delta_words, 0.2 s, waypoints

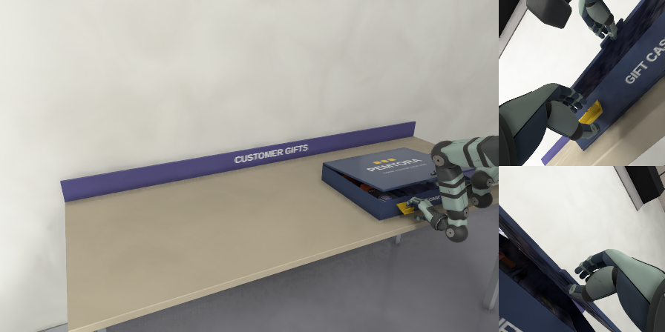R 759 666 1405, -35 48 81, -18 -88 45, 21, tips 13 22 104, 18 56 105, 3 56 105, -11 57 102. L 645 754 1292, -32 58 75, 23 82 -53, 40, tips 13 -13 104, 17 -65 105, 3 -65 105, -10 -66 102. Base. Camera 813, 0 40 92, 100 1 0

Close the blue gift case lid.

R left 1 down 5 tipaway 0 close 4t500504500i500500500m500500500r501499500 L right 0 close 1t500500500i500500500m500500501r500500500 B500500500
